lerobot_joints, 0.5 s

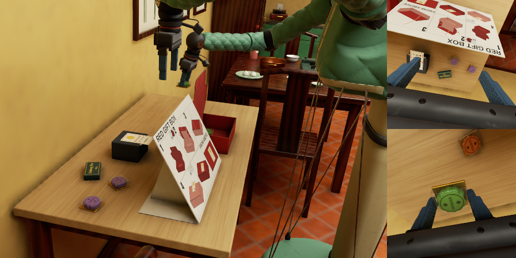R joints 44 47 -58 109 50 -88 58, 740 -243 193, 21 -2 -98, 10 99 0, 57. L joints 119 66 -128 121 94 -75 50, 646 377 407, 0 0 -100, 0 100 0, 110. Torso joints 878. Base. Camera 341 1454 696, 18 -90 -39, -97 -22 6
{"right_j1.pos": 43.9, "right_j2.pos": 46.9, "right_j3.pos": -58.2, "right_j4.pos": 109.2, "right_j5.pos": 49.9, "right_j6.pos": -88.0, "right_j7.pos": 58.1, "right_grip.pos": 52, "left_j1.pos": 119.4, "left_j2.pos": 65.8, "left_j3.pos": -128.1, "left_j4.pos": 120.7, "left_j5.pos": 94.4, "left_j6.pos": -74.5, "left_j7.pos": 50.4, "left_grip.pos": 100, "t1.pos": 877.8, "forward.pos": 0.0, "left.pos": 0.0, "turn_left.pos": 0.0}

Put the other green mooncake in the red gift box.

{"right_j1.pos": 41.3, "right_j2.pos": 56.0, "right_j3.pos": -56.3, "right_j4.pos": 125.1, "right_j5.pos": 53.1, "right_j6.pos": -91.3, "right_j7.pos": 63.4, "right_grip.pos": 40, "left_j1.pos": 119.4, "left_j2.pos": 65.7, "left_j3.pos": -128.1, "left_j4.pos": 120.6, "left_j5.pos": 94.5, "left_j6.pos": -74.5, "left_j7.pos": 50.3, "left_grip.pos": 100, "t1.pos": 877.4, "forward.pos": 0.0, "left.pos": 0.0, "turn_left.pos": 0.0}
